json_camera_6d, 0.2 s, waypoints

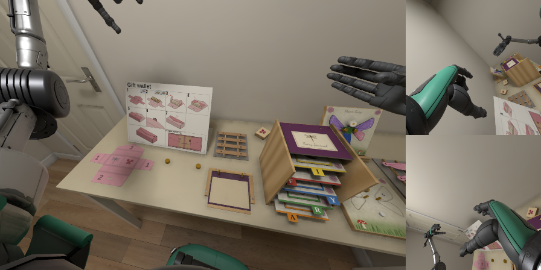R 291 -122 251, -95 -29 8, 25 -60 76, 96, tips 15 -12 123, 21 106 124, 4 106 125, -13 107 122, -28 104 102. L -201 -318 354, 58 53 61, -81 35 47, 60, tips 15 5 124, 15 -98 125, 6 -43 74, -10 -40 66, -22 -39 60. Base. Head 17 39. Camera 517, -3 -71 -70
{"right": {"position": [0.291, -0.122, 0.251], "rotation": [0.167, -0.748, -0.642, 0.245, -0.599, 0.762], "gripper": 0.096, "thumb": [0.015, -0.012, 0.123], "index": [0.021, 0.106, 0.124], "middle": [0.004, 0.106, 0.125], "ring": [-0.013, 0.107, 0.122], "little": [-0.028, 0.104, 0.102]}, "left": {"position": [-0.201, -0.318, 0.354], "rotation": [-0.039, 0.773, -0.633, -0.811, 0.346, 0.472], "gripper": 0.060, "thumb": [0.015, 0.005, 0.124], "index": [0.015, -0.098, 0.125], "middle": [0.006, -0.043, 0.074], "ring": [-0.010, -0.040, 0.066], "little": [-0.022, -0.039, 0.060]}, "base": [0.000, 0.000, 0.000], "head": [0.297, 0.674]}

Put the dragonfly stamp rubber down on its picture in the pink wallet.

{"right": {"position": [0.291, -0.122, 0.251], "rotation": [0.168, -0.748, -0.642, 0.245, -0.599, 0.762], "gripper": 0.096, "thumb": [0.015, -0.012, 0.123], "index": [0.021, 0.106, 0.124], "middle": [0.004, 0.106, 0.125], "ring": [-0.013, 0.107, 0.122], "little": [-0.028, 0.104, 0.102]}, "left": {"position": [-0.203, -0.313, 0.358], "rotation": [-0.154, 0.823, -0.547, -0.845, 0.177, 0.504], "gripper": 0.059, "thumb": [0.015, 0.004, 0.124], "index": [0.015, -0.097, 0.125], "middle": [0.006, -0.043, 0.074], "ring": [-0.010, -0.040, 0.067], "little": [-0.021, -0.039, 0.059]}, "base": [0.000, 0.000, 0.000], "head": [0.297, 0.674]}
